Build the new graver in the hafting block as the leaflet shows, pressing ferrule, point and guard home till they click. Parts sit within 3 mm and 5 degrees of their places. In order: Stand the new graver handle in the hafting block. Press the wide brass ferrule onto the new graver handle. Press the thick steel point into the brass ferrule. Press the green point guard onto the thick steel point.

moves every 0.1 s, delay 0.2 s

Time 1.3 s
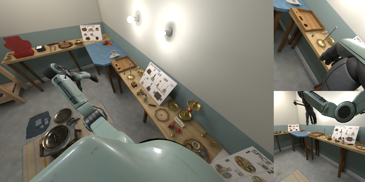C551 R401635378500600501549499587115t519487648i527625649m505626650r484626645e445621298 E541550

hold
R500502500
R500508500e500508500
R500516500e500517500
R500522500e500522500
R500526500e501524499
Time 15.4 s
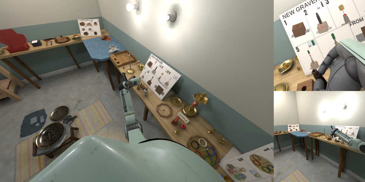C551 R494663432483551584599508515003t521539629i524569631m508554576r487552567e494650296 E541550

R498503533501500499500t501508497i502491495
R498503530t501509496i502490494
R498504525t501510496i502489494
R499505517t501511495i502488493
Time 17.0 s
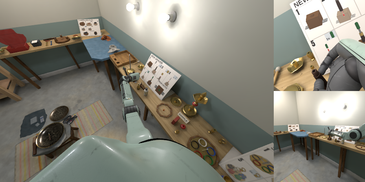C551 R492669453483549585599508515003t521539628i524569631m508554576r487552567e491634315 E541550

R500502500
hold
hold
R500504499
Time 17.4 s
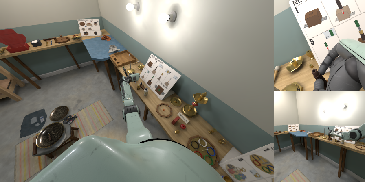C551 R492670454483549585599508515003t521539628i524569631m508554576r487552567e491633315 E541550

R500508500
R500512500
R500513500
R501512499
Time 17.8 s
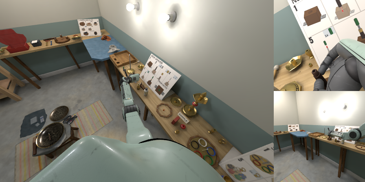C551 R492673454483549586599508515004t521539628i524569631m508554576r487552567e491633315 E541550

R500509500
R500506500
R500504500
hold
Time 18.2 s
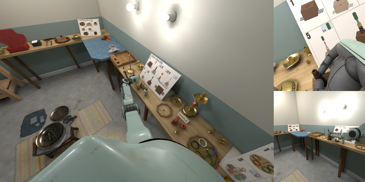C551 R492678454483549586599508515004t521539628i524569631m508554576r487552567e490631317 E541550

hold
Rt500504499i501495498
Rt500501499i500498499
R500500499t500499500i500501500
hold
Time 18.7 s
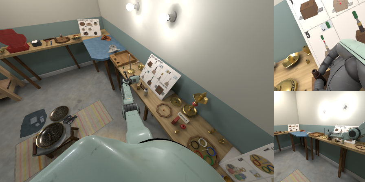C551 R492678454483549585599508515004t521539628i524569631m508554576r487552567e490631317 E541550

Rt500499500i500501500
Rt500499500i500501500
Rt500496500i499503500
Rt501493501i499509500m500499504r500498504
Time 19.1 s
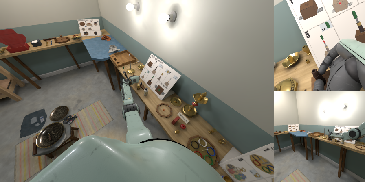C551 R492678453483549585599508515006t521537628i524571631m508554576r487552567e490632316 E541550

Rt501495500m500498508r500497507
Rt501499500m500498509r500497508
Rm500499508r500498508
Rt500502500m500500506r500499506
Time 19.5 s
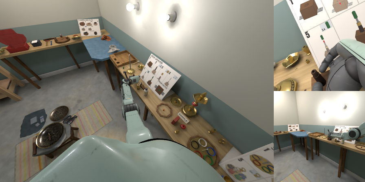C551 R492678453483549585599508515015t522532629i523579631m508552583r487549573e490632316 E541550

Rr500500504
Rm500501502
Rr500500501
R501499499m500500501
R502495494
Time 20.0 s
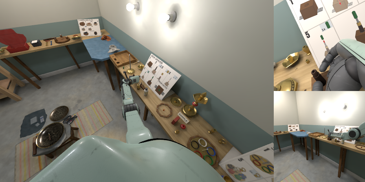C551 R492678453483549585599508515013t522533629i523580631m508552589r487548579e490632316 E541550

R503490488
R503484484
R504480482499499500500
R505478481498499499500
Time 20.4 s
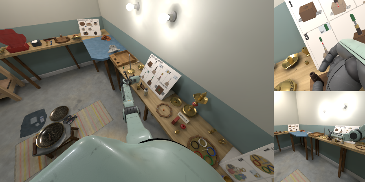C551 R493675450483549585599508514013t522534629i523580631m508552590r487548579e492639310 E541550

R508473480497499498500
R509468478496498498500
R512468474495497498500
R516472468494497498500
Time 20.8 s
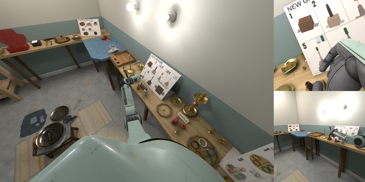C551 R496664441483553583598507516013t522534629i523580631m508552590r487548579e495646302 E541550

R519478463493497497500
R522485458493496497500
R525490455493496497500
R527491454493496497500
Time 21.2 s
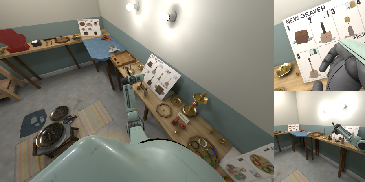C551 R503653425481561577598505520013t522534629i523580631m508552590r487548579e499653292 E541550

R527491455492496496500
R527492455491496496500
R527493456491496496500
R527493457492496496500
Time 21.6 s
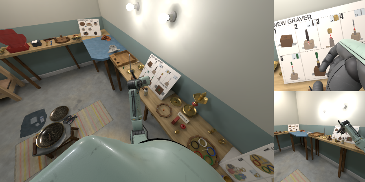C551 R514649404480570568597503526013t522534629i523580631m508552590r487548579e505659282 E541550

R525492460493497496500
R521492466494498497500
R515494474495499498500
R510496483
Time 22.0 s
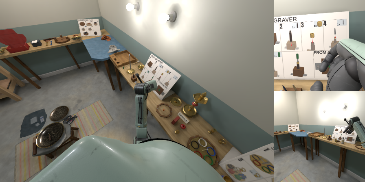C551 R526646385481578559595500531013t522534629i523580631m508552590r487548579e509662275 E541550

R506497491499500499500
hold
hold
R500500500
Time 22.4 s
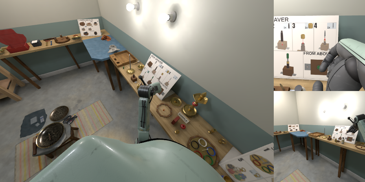C551 R529644378481580556595500532013t522534629i523580631m508552590r487548579e509662273 E541550

hold
B500500501
B500500504
B500500509
B500500515
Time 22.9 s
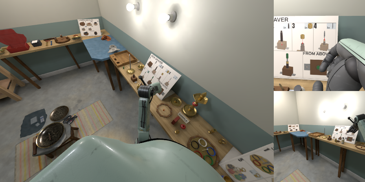C551 R529644378482581556595500531013t522534629i523580631m508552590r487548579e509662273 E541550

B500500521
R499500500 B500500526
B500500531
B500500535
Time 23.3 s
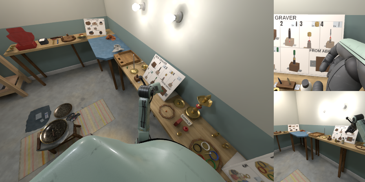C551 R529644378482581556595500531013t522534629i523580631m508552590r487548579e509662273 E541550

B500500540
B500500545
R499500500 B500500549
B500500552
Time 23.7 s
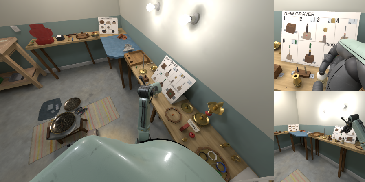C551 R529644378482581556595500531013t522534629i523580631m508552590r487548579e509662273 E541550

B500500555
B500500558
R500499500 B500500561
B500500563
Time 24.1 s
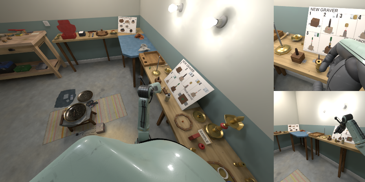C551 R529644378482581556595500531013t522534629i523580631m508552590r487548579e509662273 E541550

R499500500500499500500 B500500565
B500500567
R500500500 B500500568
B500500568
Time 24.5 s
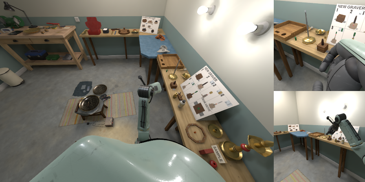C551 R529644378481581556595500532013t522534629i523580631m508552590r487548579e509662273 E541550

B500500568
B500500568
B500500568
B500500566
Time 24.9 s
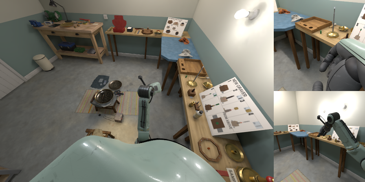C551 R529644378481581556595500532013t522534629i523580631m508552590r487548579e509662273 E541550

B500500564
B500500562
B500500560
B500500557
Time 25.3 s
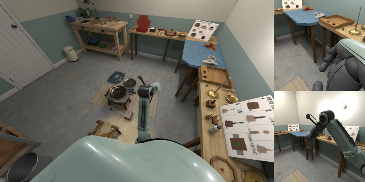C551 R529644378481581556595500532013t522534629i523580631m508552590r487548579e509662273 E541550

B500500554
B500500550
R501500500 B500500546
B500500543
